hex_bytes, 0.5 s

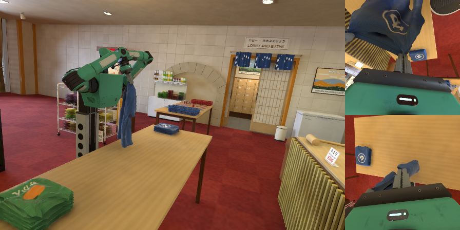R -289 71 1389, 40 91 12, -9 17 -98, 3. L -329 72 1522, 41 90 12, -51 12 85, 3. Base. Camera 593, 2 20 98, 100 -10 0

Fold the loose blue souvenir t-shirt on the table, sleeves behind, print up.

8687DC8D9800800800FA47977D88D7800800800FAC800800800
